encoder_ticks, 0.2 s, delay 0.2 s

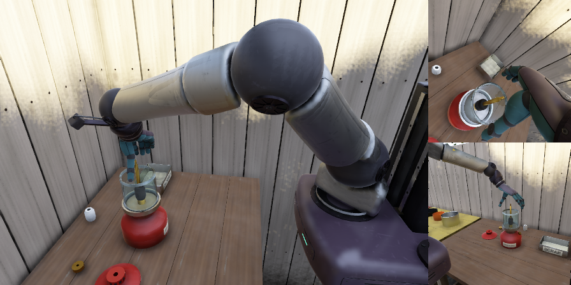R joints -41 52 -65 91 14 48 65, 581 -103 1071, -1 0 -100, 20 -98 0, 96, tips 15 -21 118, 21 114 119, 4 114 121, -12 115 117, -28 110 98. Torso joints 769. Base. Camera 311 483 1457, 8 -88 -46, -100 -9 1
1577,2641,1311,3079,2208,2598,2783,96,15,-21,118,21,114,119,4,114,121,-12,115,117,-28,110,98,769,0,0,2048

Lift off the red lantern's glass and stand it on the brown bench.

1589,2682,1343,3099,2230,2542,2801,92,15,-10,124,21,95,125,4,95,125,-12,96,122,-28,98,106,769,0,0,2048
